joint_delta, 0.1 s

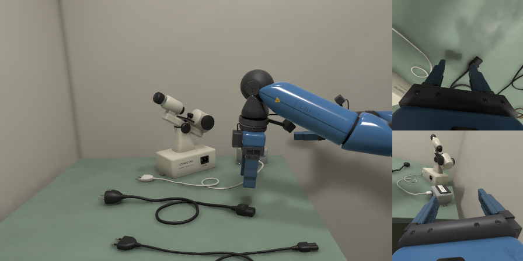R joints 14 -33 119 91 -15 62, 446 -249 117, 100 1 -6, 4 -90 44, 94. L joints -11 23 92 0 -109 23, 572 120 72, 10 -2 -100, -20 98 -4, 58. Torso joints 652. Camera 493 870 377, 26 -94 -24, -97 -26 -4

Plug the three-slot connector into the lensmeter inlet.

L518515464487492392500
